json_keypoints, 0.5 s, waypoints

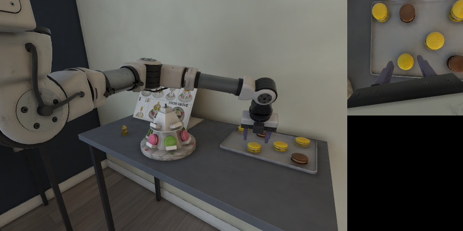R 784 -353 909, 43 1 -90, -1 -100 -1, 63. Base. Camera 104 -311 1225, 87 38 -32, 39 -92 -5
{"arm": {"points": [731.7, -353.9, 1017.2, 784.1, -312.0, 909.5, 782.9, -394.5, 908.4]}, "base": [0.0, 0.0, 0.000]}

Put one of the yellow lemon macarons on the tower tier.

{"arm": {"points": [736.2, -351.9, 980.7, 788.5, -310.0, 873.0, 787.4, -392.5, 872.0]}, "base": [-0.3, -0.1, 0.000]}
